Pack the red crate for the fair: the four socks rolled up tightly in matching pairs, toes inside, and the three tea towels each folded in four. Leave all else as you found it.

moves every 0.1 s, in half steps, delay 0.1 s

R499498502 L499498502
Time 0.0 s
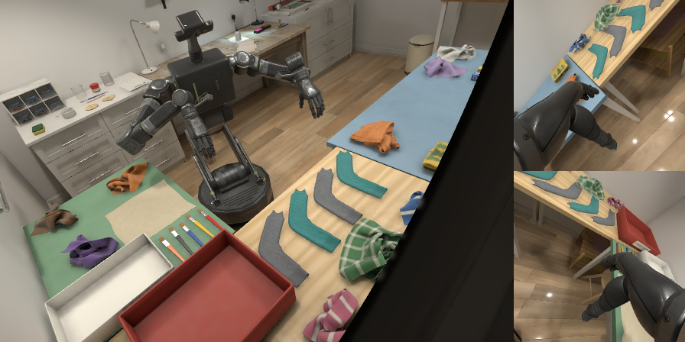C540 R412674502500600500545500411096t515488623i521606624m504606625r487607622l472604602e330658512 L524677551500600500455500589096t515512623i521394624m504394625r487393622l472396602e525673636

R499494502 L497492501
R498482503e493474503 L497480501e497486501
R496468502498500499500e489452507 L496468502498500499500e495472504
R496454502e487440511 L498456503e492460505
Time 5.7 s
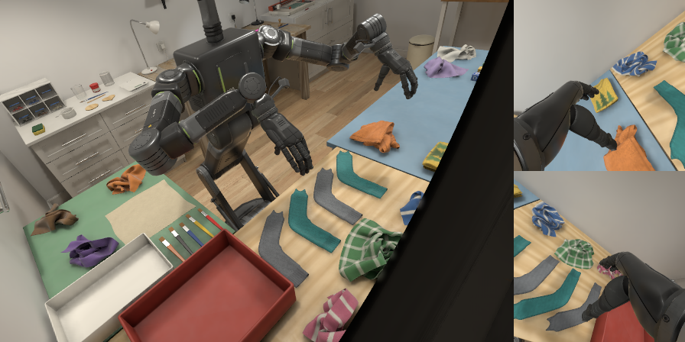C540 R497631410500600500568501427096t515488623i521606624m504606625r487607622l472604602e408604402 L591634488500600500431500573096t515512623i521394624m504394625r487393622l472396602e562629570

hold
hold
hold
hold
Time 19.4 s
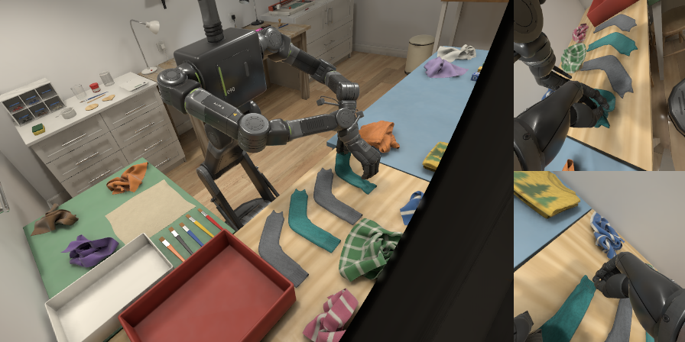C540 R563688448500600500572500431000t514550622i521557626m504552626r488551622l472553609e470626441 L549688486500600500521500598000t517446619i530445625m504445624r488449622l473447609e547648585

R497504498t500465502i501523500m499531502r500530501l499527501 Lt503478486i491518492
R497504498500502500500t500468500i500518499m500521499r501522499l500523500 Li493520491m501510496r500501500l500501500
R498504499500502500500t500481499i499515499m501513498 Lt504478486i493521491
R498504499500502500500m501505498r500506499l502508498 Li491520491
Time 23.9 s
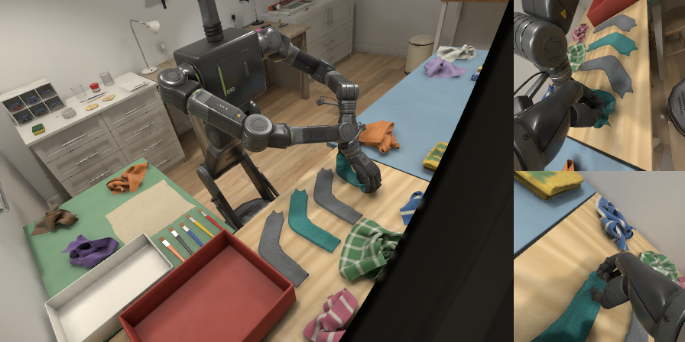C540 R562702448496600505568506427027t516531622i521573625m504572624r488571622l472573609e471631448 L549688486500600500521500598000t514445619i523441626m503444626r488451622l472449609e547648585

R489510507t500504499i500492499m500496499r500496500l500496500
R489510507504500505500m500496500r500496500l500497500
R489510507504500505500t500503499i500493499l500497500
R489510507506500506500t500503500m500497500r500497500l500497500
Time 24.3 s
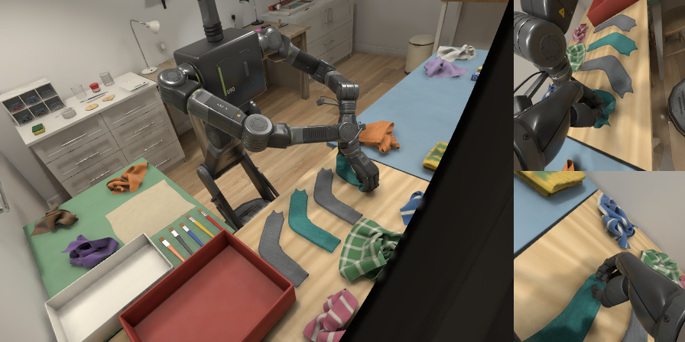C540 R561703449494600507568509427016t516536621i521565624m504567624r488566622l472568609e471631448 L549688486500600500521500598000t514445619i523441626m503444626r488451622l472449609e547648585

R489508507506500506500
R489508507506500506500t500503500i500497501m500498501r500498500l501497500
R490508505506500506500m500498501r500498500
R490508505506500506500t500503499i500497500r500497500l500497500
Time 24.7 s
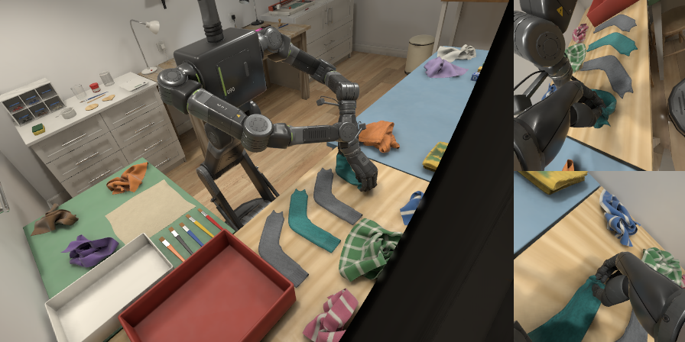C540 R560703450492599509568512428009t516538621i521561623m504564623r488563622l472565609e471631448 L549688486500600500521500598000t514445619i523441626m503444626r488451622l472449609e547648585

Rt500504499i500497499m500497500r500497500l500497500
R492510505502500504500i500497499r500497500
Ri500498500
Rm500499501l500499500
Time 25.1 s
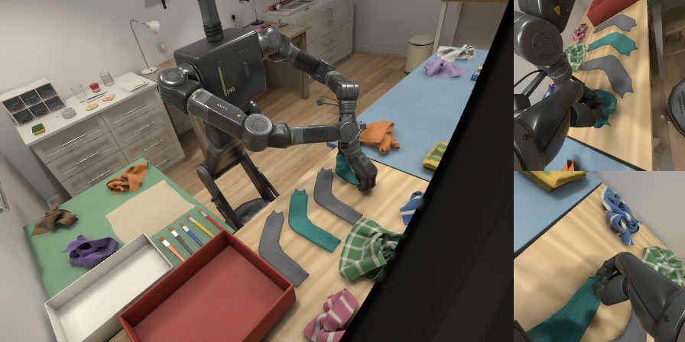C540 R560703451490599511568515428003t517541621i521558623m504561623r488559622l472561609e472631448 L549688486500600500521500598000t514445619i523441626m503444626r488451622l472449609e547648585

Rt500503499i500498500r500499500l500499500
Ri500497500m500499500r500499500l500498500
Rt500504499m500499500r500498500
hold
Rm500499500l500499500
Rt500505499i500497500m500498500r500499500
hold
R492506505i500496499l500499500
R493502503t500506498m500498500r500498500l500498500
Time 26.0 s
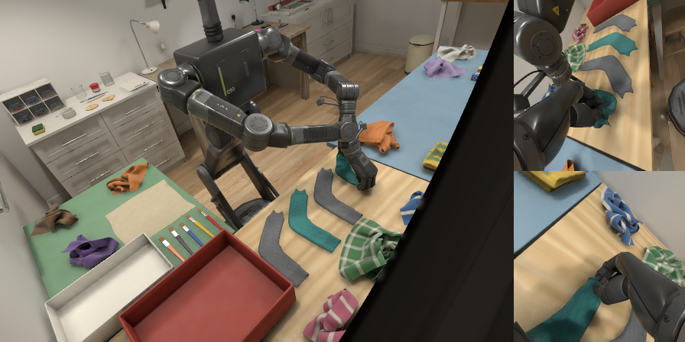C540 R560703451490599512568515428002t516541622i521557624m504558624r488556622l472558609e472631448 L549688486500600500521500598000t514445619i523441626m503444626r488451622l472449609e547648585

R495498501i500495499
R496492500
R497484501t500506498m500498499
R498478499498500499500t500507498i499495498r500499500l500499500
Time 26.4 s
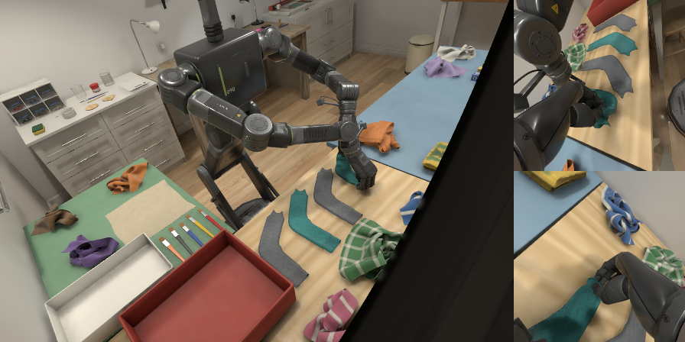C540 R559702451489599512568516428001t516541622i521556625m504558624r488554622l472556609e472630448 L549688486500600500521500598000t514445619i523441626m503444626r488451622l472449609e547648585

R499474497497500498500m500498499
R500472496496500495500
R500470496496500495500m500498500
R501468494496500495500
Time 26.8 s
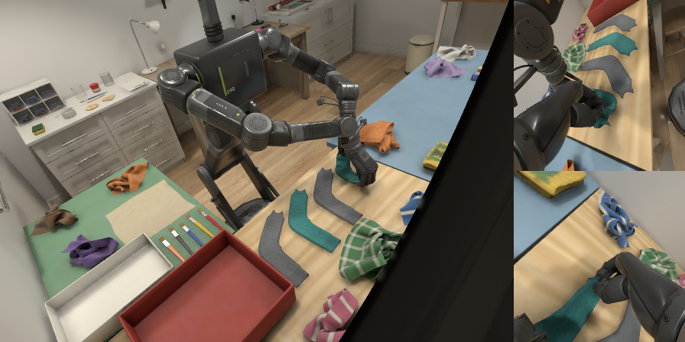C540 R560697450491599510568514428000t516542622i521557625m504557624r488553622l472555609e471628446 L549688486500600500521500598000t514445619i523441626m503444626r488451622l472449609e547648585

R503466495i500494498
R503464495497500498500i500493498m500497499r500499500l500499500
R503466495497500498500t501507498e500492496
hold
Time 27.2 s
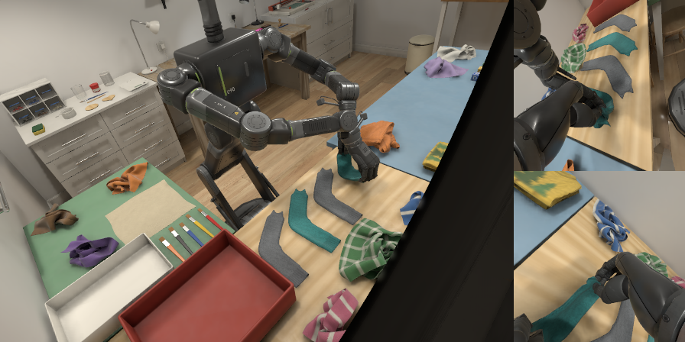C540 R561691449493599508568510428000t516542622i521557625m504557625r488553622l472555609e471625443 L549688485500600500521500598000t514445619i523441626m503444626r488451622l472449609e547648585

R498494499
Rt501508497r500499500
Rm500497499l500499500
hold
R497492498 L497494501
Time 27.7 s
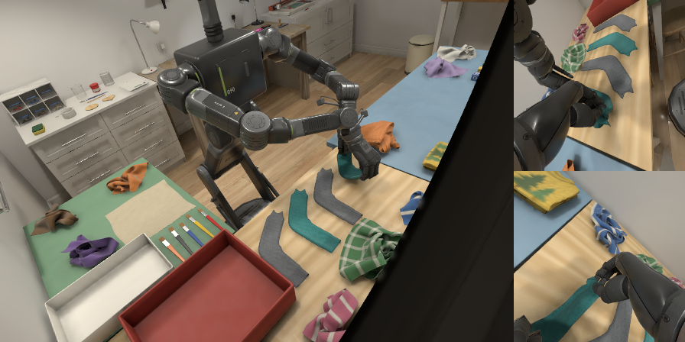C540 R561689449493600507568509427000t516542622i521557625m504557625r488552622l472554609e471625443 L549688485500600500521500598000t514445619i523441626m503444626r488451622l472449609e547648585

R499484495 L496486500
R499478490i500493498m501497499 L493480496
R497478489 L490480494
R496482488 L489482491
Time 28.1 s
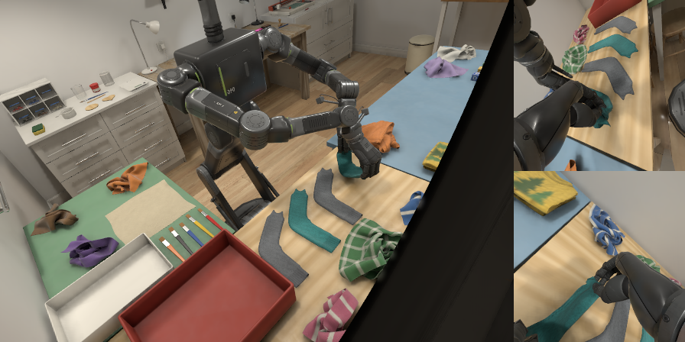C540 R562686447493600507568509427000t516542622i521557625m504556625r488552622l472553609e471624442 L549686485500600500520500598000t514445619i523441626m503444626r488451622l472449609e547647584

R494486487 L487486490
R489490484499502497500t500509497i499493498 L482490487
R483494478 L476494481
R474498470498500499500 L470498473
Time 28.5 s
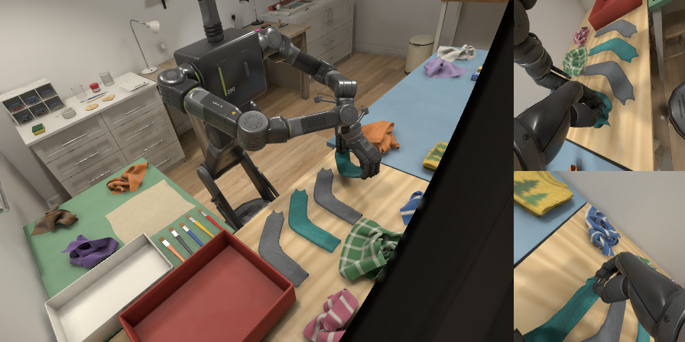C540 R560684444495600506568508427000t516541623i521556625m504556625r488552622l472553609e470623439 L546684483500600500521500598000t514445619i523441626m503444626r488451622l472449609e548648582

R464498459498498499500i499492497m500496499r500499500l501499500 L459498464
R453498451497500498500 L448498455
R445498444 L440498445
R438500440498500499500t501510496 L434498439
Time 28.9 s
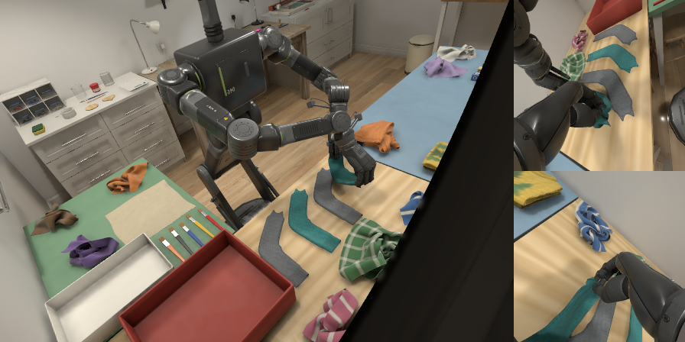C540 R553684435496600504568506427000t516541623i521556625m504556625r488551622l473553609e463623431 L537684474500600500521500598000t514445619i523441626m503444626r488451622l472449609e546652574

R433500434e431506447 L430500437
R429500432499500497500 L427500435
R428500429 L425500431
R428500429498500499500 L423498430
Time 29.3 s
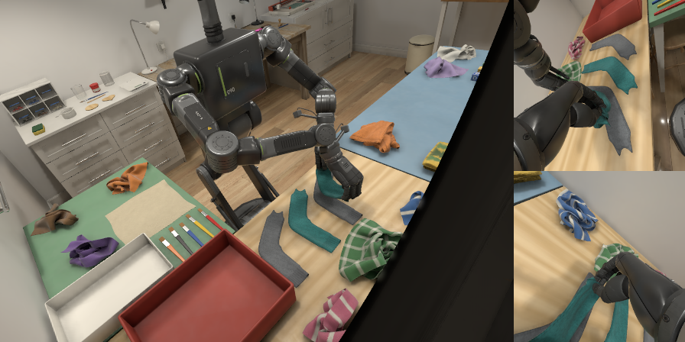C540 R539684420497600503568504427000t516541623i521556625m504556625r488551622l473553609e448624419 L522684460500600500520500598000t514445619i523441626m503444626r488451622l472449609e542658558

R427500431498500499500 L426500432
R431500435498500499500 L429500436
R437502439498500499500 L435500442
R444502445498500499500 L442500449
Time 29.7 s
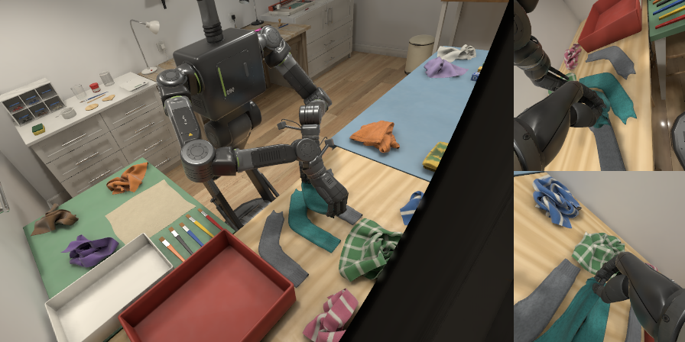C540 R524684406498600502568503427000t516541623i521556625m504556625r488551622l473553609e432622411 L507685446500600500520500598000t514445619i523441626m503444626r488451622l472449609e534662542

R452502455498500499500 L451502457
R464502467498500499500 L462500466
R475502476498500499500 L473502479
R485502486498500499500 L484502488
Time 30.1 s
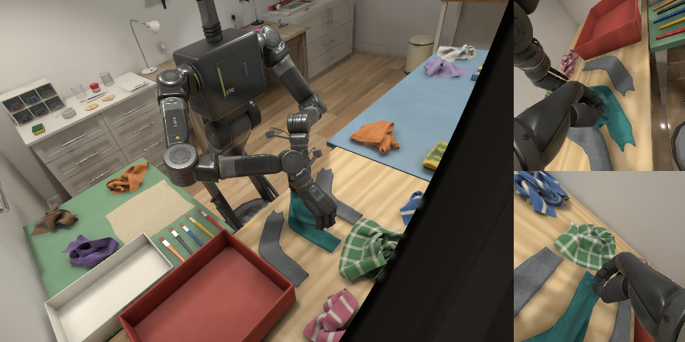C540 R515685396499600501568501427000t516541623i521556625m504556625r488551622l473553609e421621407 L497685436500600500521500598000t514445619i523441626m503444626r488451622l472449609e527662531

R494504494498500499500 L493506496
R499508497 L498510499
R500512500 L499514502
R502516501 L499516502
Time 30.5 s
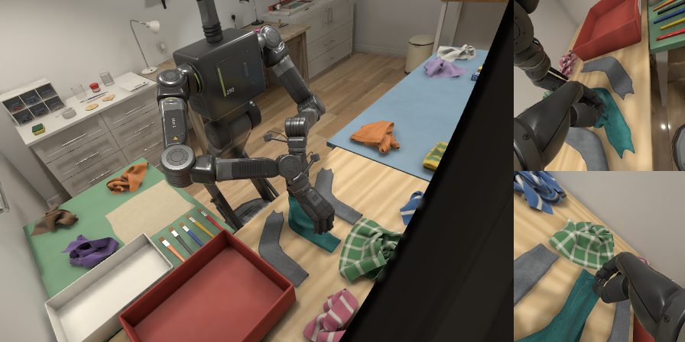C540 R514687394500600500568500427000t516541623i521556625m504556625r488551622l473553609e419622407 L496687435500600500520500598000t514445619i523441626m503444626r488451622l472449609e525662529

R500518500 L499518502
R499516502 L499516502
hold
R501500503 L501500503
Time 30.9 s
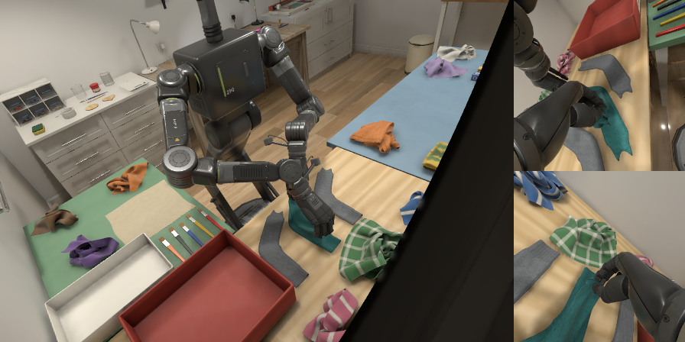C540 R513691394500600500568501427000t516541623i521556625m504556625r488551622l473553609e420623408 L496691435500600500520500598000t514445619i523441626m503444626r488451622l472449609e524663530

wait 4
R502496504 L501498505
R504496505
hold
hold
